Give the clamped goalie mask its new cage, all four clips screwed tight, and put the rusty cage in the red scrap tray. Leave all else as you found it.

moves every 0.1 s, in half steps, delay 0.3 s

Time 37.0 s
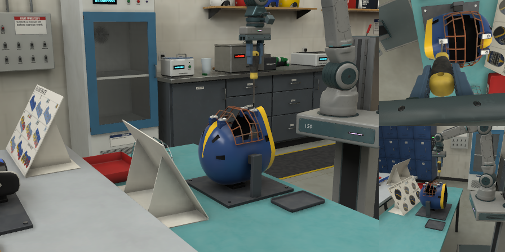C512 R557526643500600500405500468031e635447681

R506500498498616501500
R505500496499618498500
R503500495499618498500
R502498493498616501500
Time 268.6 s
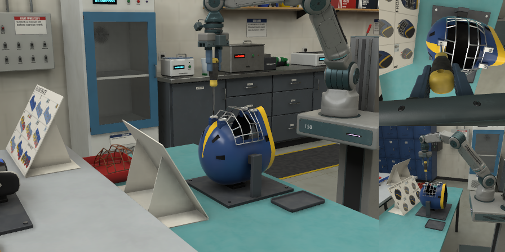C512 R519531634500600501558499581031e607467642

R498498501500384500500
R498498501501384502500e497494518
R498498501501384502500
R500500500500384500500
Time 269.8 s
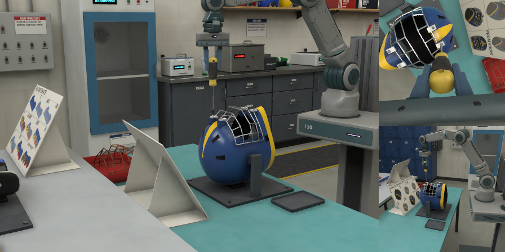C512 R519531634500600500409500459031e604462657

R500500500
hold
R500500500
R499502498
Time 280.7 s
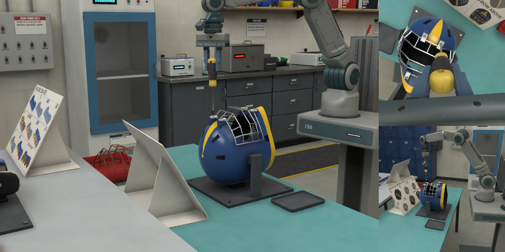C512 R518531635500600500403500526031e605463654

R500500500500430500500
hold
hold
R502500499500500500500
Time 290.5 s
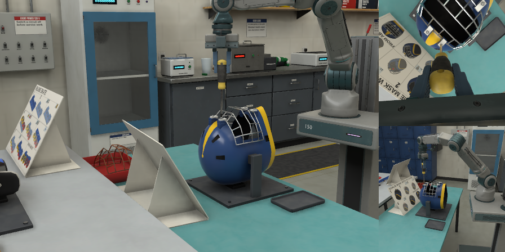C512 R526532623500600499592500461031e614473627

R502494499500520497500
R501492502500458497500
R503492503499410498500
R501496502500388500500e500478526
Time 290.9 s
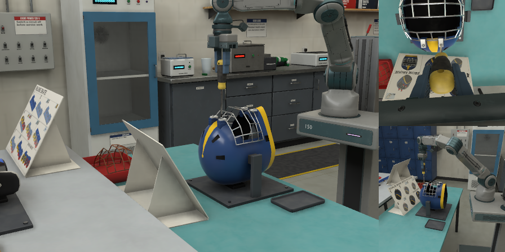C512 R526532622500600500553500415031e614476624

R501500502498386501500
R501500502498384501500
R500498503500384500500
R498498504500384500500e496484527
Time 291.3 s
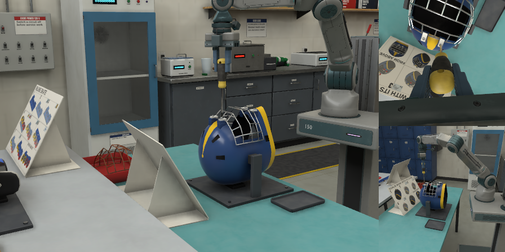C512 R526531622500600500593500463031e614472629

R498500501500384500500
R498498501500384500500
R498498501500384500500
R498498501498384501500
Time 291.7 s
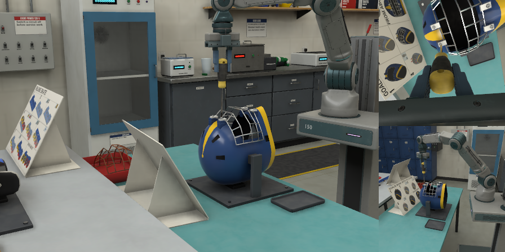C512 R526531623500600500589500546031e613468636

R500498500498384501500
R500498500500384500500e494492521
R497500500500384500500
R497500500500384500500
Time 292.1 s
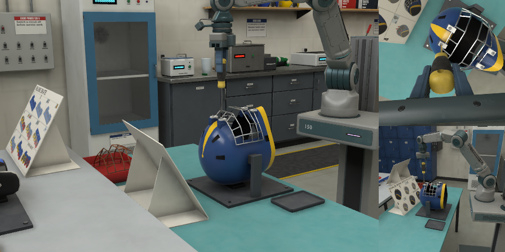C512 R526531623500600500524500597031e612464642

R498498501501384502500
R500498500501384502500
R500500497500384500500
R499500498500384500500
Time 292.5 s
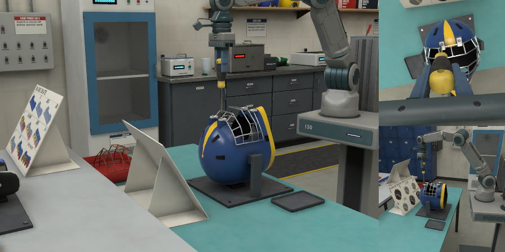C512 R525531623500600500434500575031e610463647

R500498500500384500500e494496515
R502498499500384500500
R500498497500392500500
R499500498500430500500
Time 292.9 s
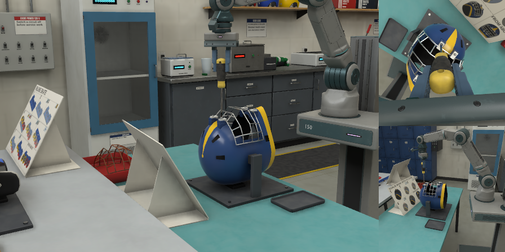C512 R525531623500600500400500499031e609462651

R498500501
hold
hold
R500500500500500500500
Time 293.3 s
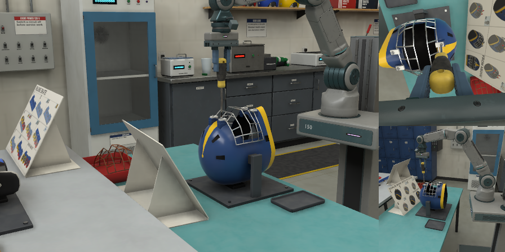C512 R525531622500600500414500449031e608462654

R498502501
R497510500
R500516500500508500500
R501512502500546500500
R500508503500590500500
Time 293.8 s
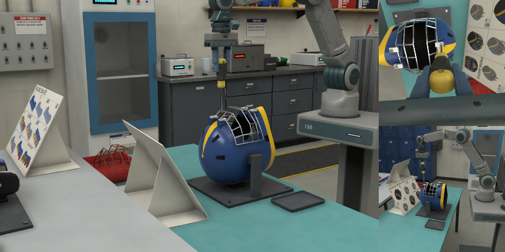C512 R525531622500600500414500449031e607462653

R500508503500612500500
R500508503500616500500e510506474
R501508502500618500500
R501508502502618499500
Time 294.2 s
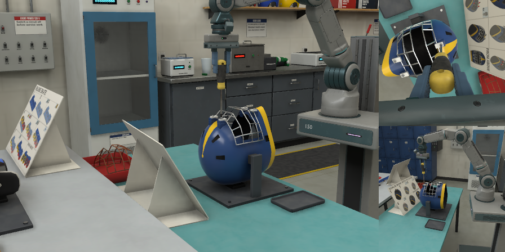C512 R525532623500600499401500490031e608462651

R501508502502616499500
R503510500500616500500
R503510500500618500500
R503510500502618499500e510510468
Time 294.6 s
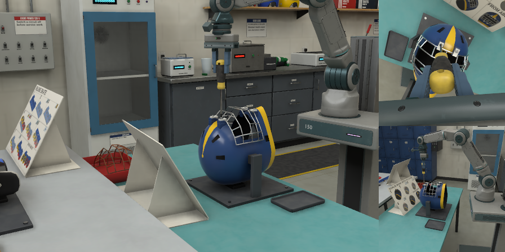C512 R525532623500600500434500575031e610463647

R502510499500618497500e509514467
R503510497502618499500e509514467
R503510497502616499500e507516468
R503510497502616499500e507516468
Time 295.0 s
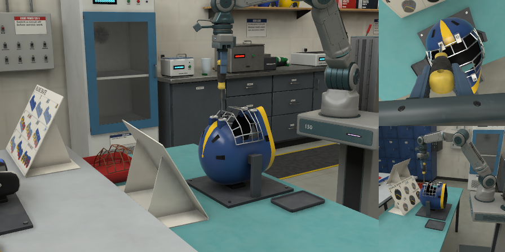C512 R526532623499600500514500599031e612465641

R503510497500618497500e506518466
R502512496500618497500e505522465
R502512496500618497500e503524466
R502512496502618499500e502526465
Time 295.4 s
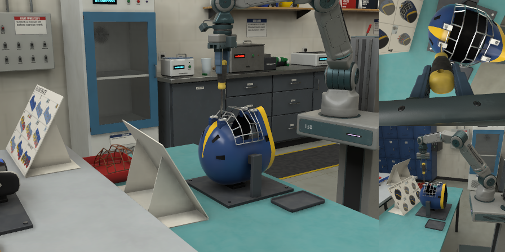C512 R526532623499600500577500564031e614467635

R501512494502616499500e502526465
R499512496500616497500e499528464
R499512496500618497500e496532464
R499510496500610497500
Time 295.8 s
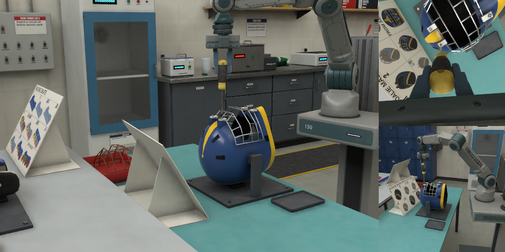C512 R526532623499600500596501474031e615472629

R500504497502570499500
R502496499500520497500
R503494500499458498500
R504494502499410498500
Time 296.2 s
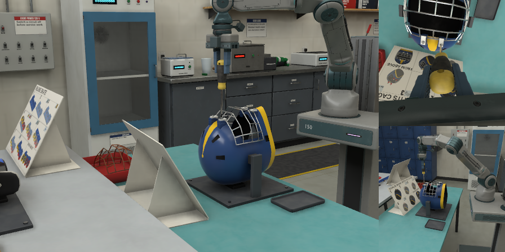C512 R526532622499600500555501417031e614477623

R504496502499388498500
R503498503500384500500e499478527
R501498504500384500500
R500498503500384500500
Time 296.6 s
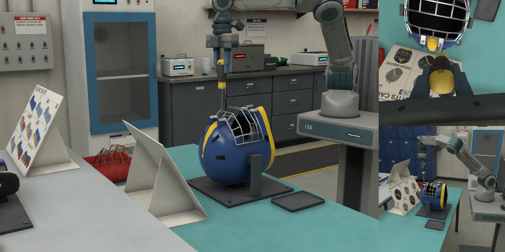C512 R526531622500600500585500447031e614473628

R500498503500384500500
R500500503498384501500
R500498503498384501500
R498498504500384500500e494486524
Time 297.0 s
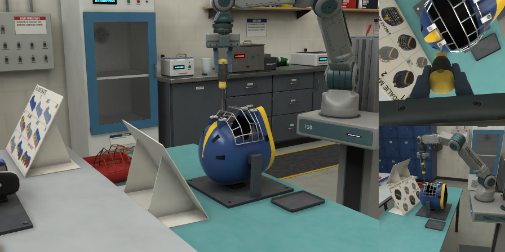C512 R526531623500600501596500529031e614468634

R497498503500384500500
R497500500500384500500
R498498501500384500500
R496498501500384500500
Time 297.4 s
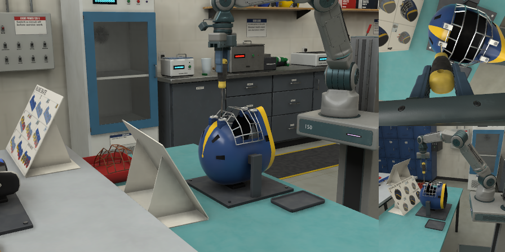C512 R526531624500600500541500591031e613465640

R497500500500384500500
R497500500500384500500
R499498498500384500500e493496516
R497498497500384500500
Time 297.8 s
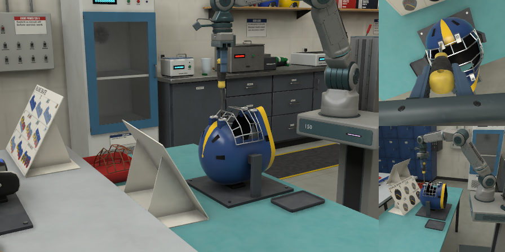C512 R525531623500600500458500591031e611463646

R497500497501384502500
R499500498498384501500
R500498497500384500500
R500498497500390500500
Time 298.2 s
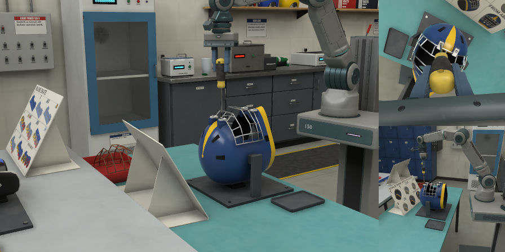C512 R525531623500600500404500528031e609462650

R500500497500430500500
hold
R500498500500496500500
hold
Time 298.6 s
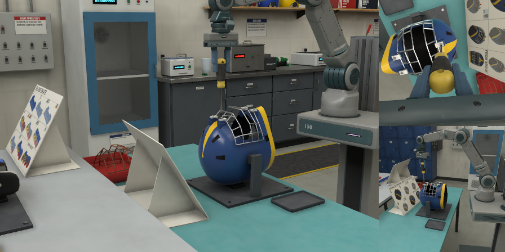C512 R525531622500600500413500450031e607461654

R500500500
hold
R501500502
R501502502
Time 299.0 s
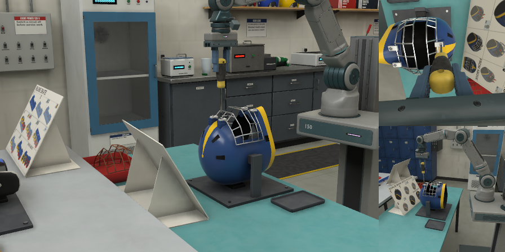C512 R525531622500600500416500446031e607462654

R501510502
R500514500500508500500
R500512500500548500500e506504485
R500508503500590500500
R501510502500612500500
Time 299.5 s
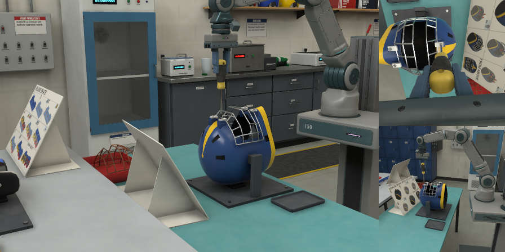C512 R525532623500600499414500448031e607461654

R500510503500618500500
R501510502502618499500
R501510502500618497500
R501510502502618499500e510510471
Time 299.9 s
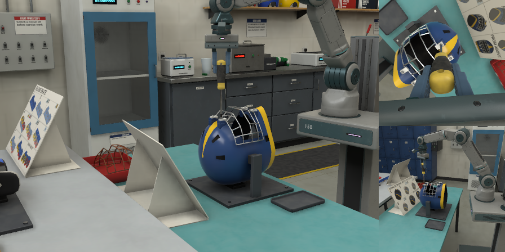C512 R525532623499600499402499519031e609462650

R503510500502618499500e510510468
R503510500502618499500e510510471
R503510500502618499500e510510471
R504512499500618497500e508512470
